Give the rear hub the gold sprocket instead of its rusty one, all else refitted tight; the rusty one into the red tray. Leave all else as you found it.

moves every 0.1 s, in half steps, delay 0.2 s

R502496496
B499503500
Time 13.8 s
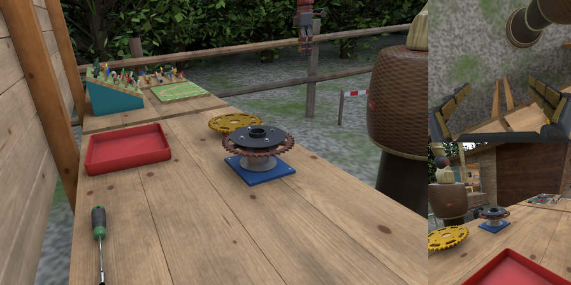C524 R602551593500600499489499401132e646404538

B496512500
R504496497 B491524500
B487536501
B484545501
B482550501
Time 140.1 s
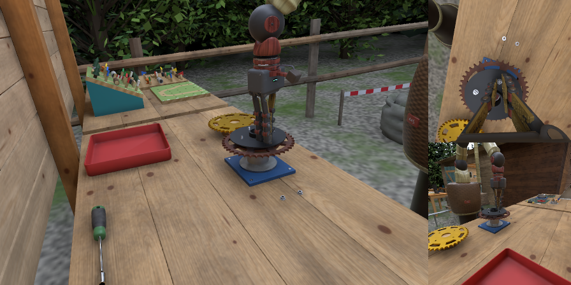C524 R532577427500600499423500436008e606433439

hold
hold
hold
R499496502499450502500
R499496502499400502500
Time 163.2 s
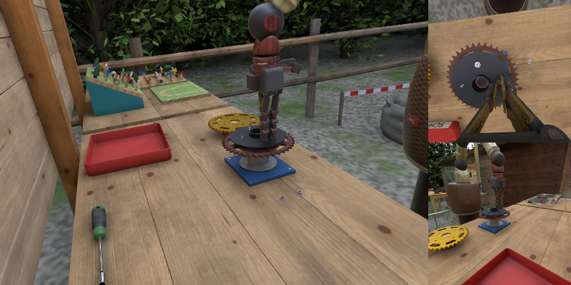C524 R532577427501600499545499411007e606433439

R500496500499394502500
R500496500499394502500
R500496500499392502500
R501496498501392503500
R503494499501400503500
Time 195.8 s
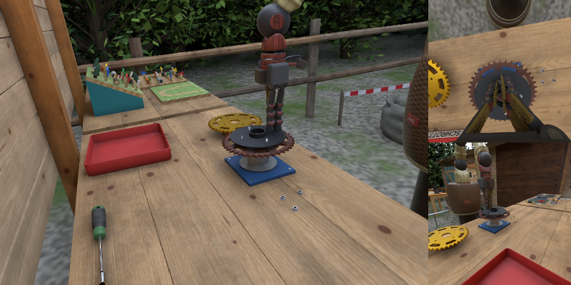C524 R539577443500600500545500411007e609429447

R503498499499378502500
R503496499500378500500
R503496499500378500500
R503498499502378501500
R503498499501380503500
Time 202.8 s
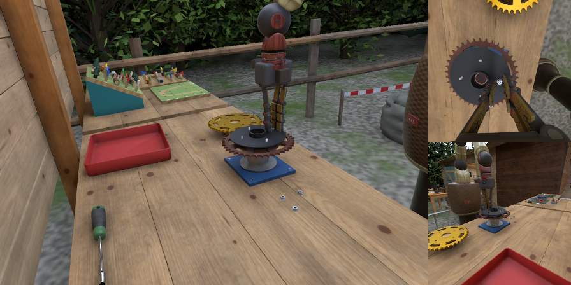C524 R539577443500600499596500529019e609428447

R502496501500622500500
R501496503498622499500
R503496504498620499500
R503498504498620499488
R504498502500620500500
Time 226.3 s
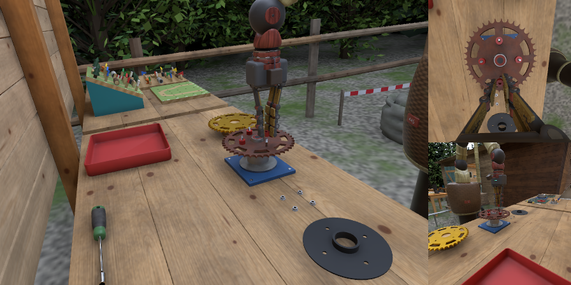C524 R531571424500600499593501536016e608429438

R487492407
R482496398
R483504396
R485518402
R491548427
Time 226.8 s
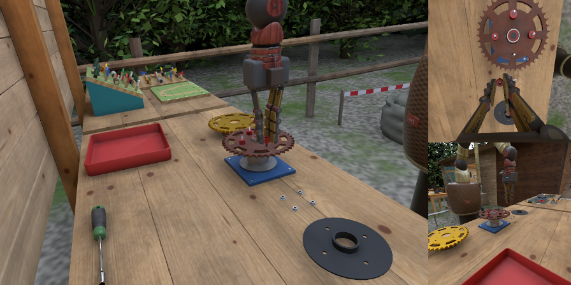C524 R527569402500600500593500536016e606434426

R496578458
R501594485
R501590498
R503580504
R505570504
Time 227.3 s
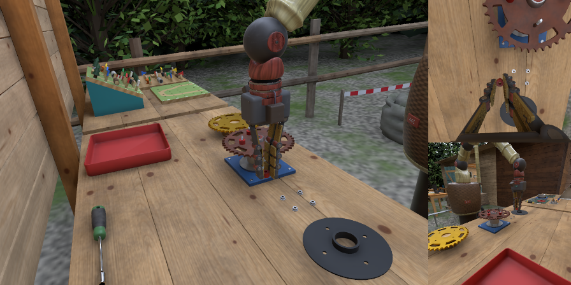C524 R525588391501600500593499536016e600449419

R504556502
R504544502
R503532504
R503522504500500500512
hold
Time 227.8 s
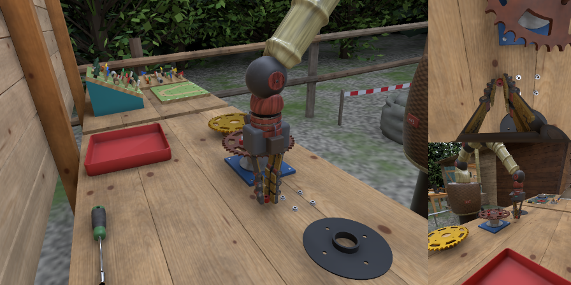C524 R525602391500600500593500536016e597459417

R502500501
hold
hold
hold
hold
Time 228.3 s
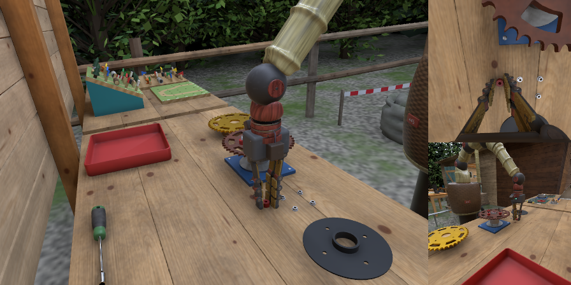C524 R525604391500600500593500536028e596460417

hold
R503474504
R503452504
R501424503
R504412502
R502394501
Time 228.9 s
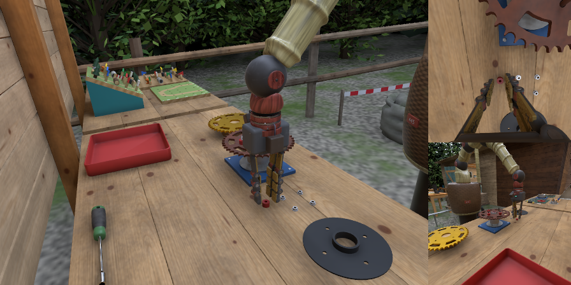C524 R525597391500600500593500536028e598454418

R502386505
R496392522
R492408545
R485444577
R479476603
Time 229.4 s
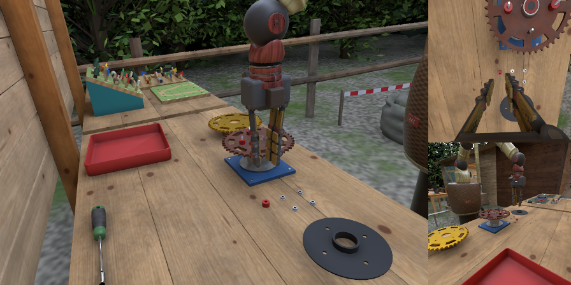C524 R524572395500600499593501536028e604438423

R477498618
R475498617
R476496609
R481498600
R486516580
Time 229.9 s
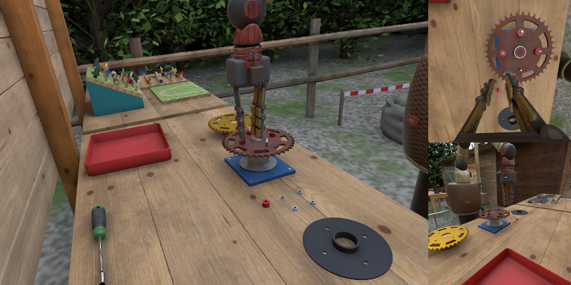C524 R518569421501600499593500536028e602436437

R490534557
R495546529
R499546511
R504536502
R504524500
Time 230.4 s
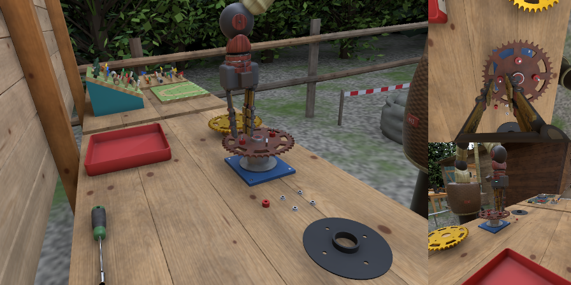C524 R515578434501600499593500536028e598442442

R504508502
hold
hold
R502496501500500500484
R502496501
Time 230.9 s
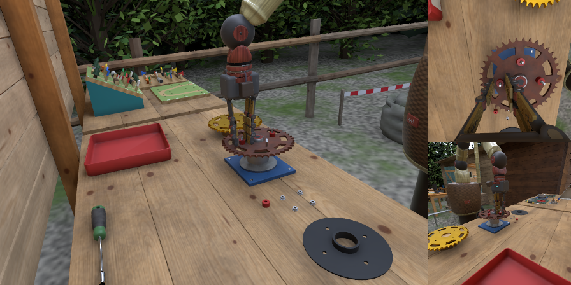C524 R515581434500600499593500536028e597444442

hold
hold
hold
hold
hold
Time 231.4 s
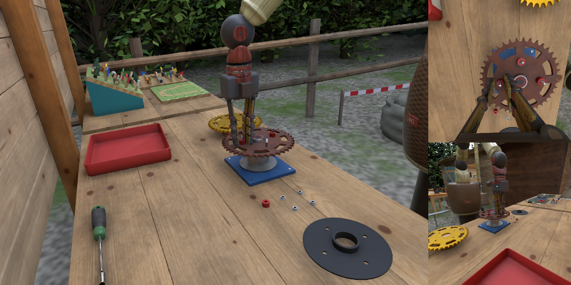C524 R515581433500600500593500536016e597444442

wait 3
R504486502
R504472502
R501460503
R502454501
R501454494
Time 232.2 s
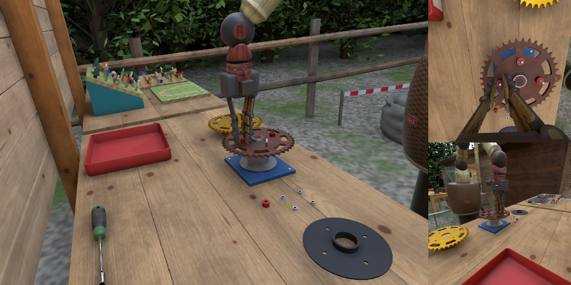C524 R515578433500600499593500536016e598442442

R501456479
R501468452
R500480427
R501492405
R499494395
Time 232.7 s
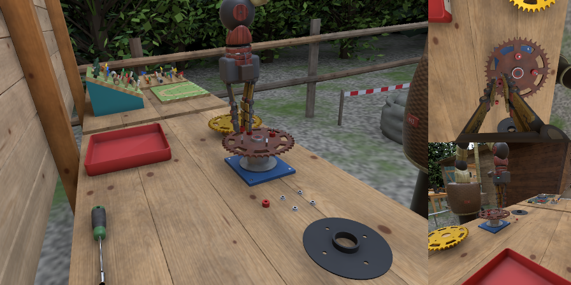C524 R515569427500600499593500536016e600438438

R501496392
R500496394
R501502396
R499516402
R502550428
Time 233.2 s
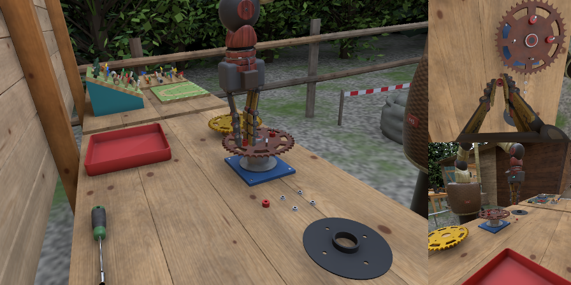C524 R514569401501600500593499536016e600443424

R501578456497500501500
R503594484
R502590496
R503580504
R503568504
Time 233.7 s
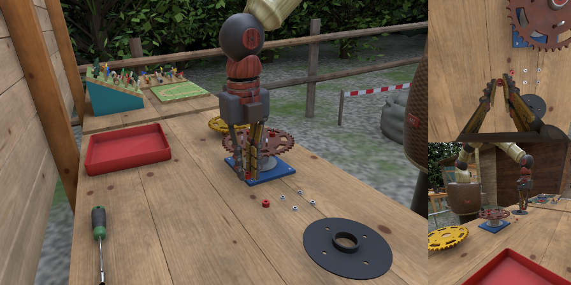C524 R514586386501600500593499536016e595457417

R504554502
R504544502
R504532502
R503522504499500502512
R501506503
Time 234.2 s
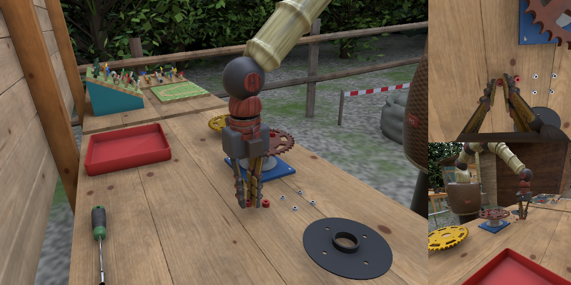C524 R514601386501600499593500536016e593468416

R503500504500500500500
hold
hold
hold
hold
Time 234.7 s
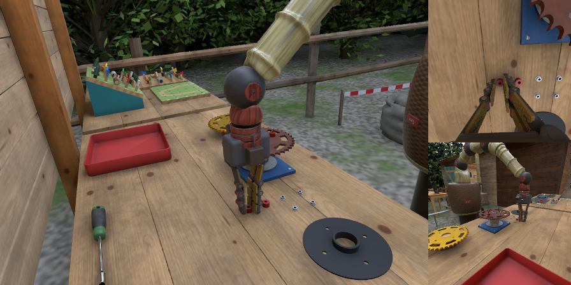C524 R514604387500600499593500536022e592469416

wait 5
R502494501
hold
hold
hold
R504476502
R504454502
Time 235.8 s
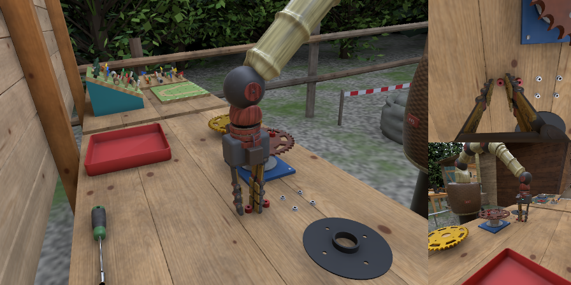C524 R514604387500600499593500536028e592469416

R503428504
R505416504
R503400504
R503392504
R506390514
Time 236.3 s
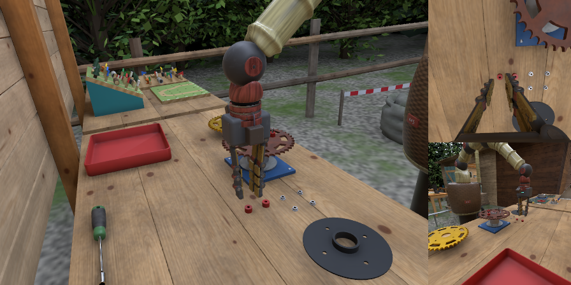C524 R514588387500600499593500536028e596456417

R515402529
R527434560
R541470586
R547494605
R547496605
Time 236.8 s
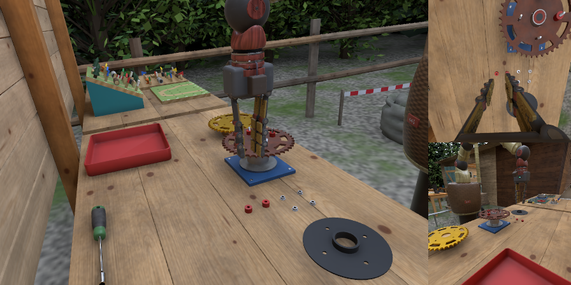C524 R518569397500600499593500536028e602439424

R547498605
R548498603
R548498603
R546496602
R542498596
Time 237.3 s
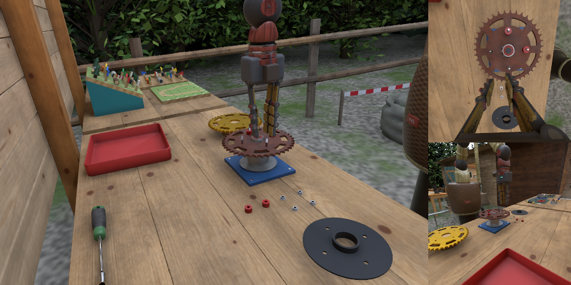C524 R530569423500600499593501536028e608429437

R540504588
R530520566
R523538544
R512546521
R505544509
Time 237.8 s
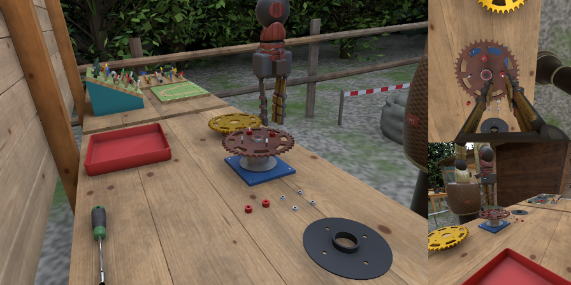C524 R538573442500600499593500536028e610427447

R502530501
R504520502
R502506501
hold
hold
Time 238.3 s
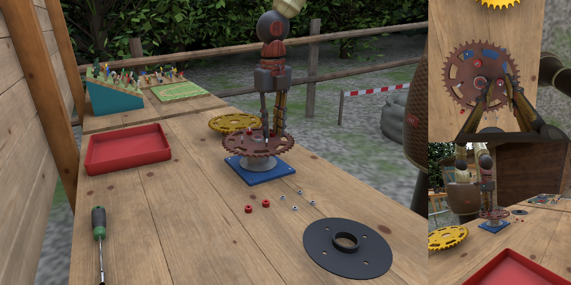C524 R539581443501600499593500536028e607431447

R502498501500500500484
hold
hold
hold
R504496502
